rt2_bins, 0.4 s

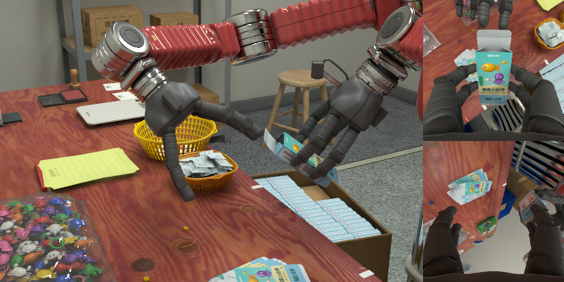R 565 -100 192, -47 56 -68, -84 -6 53, 126, tips 18 -74 147, 18 74 147, -18 74 147, -18 -74 147. L 431 -55 193, 47 -33 -82, -57 -82 0, 52, tips 18 34 146, 18 -34 147, -18 -34 147, -18 34 146. Camera 911 577 541, -41 -83 -38, -90 44 -1

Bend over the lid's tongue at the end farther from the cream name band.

0 127 129 134 108 99 129 0 128 128 128 128 128 128 128 128 128 128 128 128 128 128 128 128 128 128 180 128 128 128 128 128 128 128 128 128 128 128 128
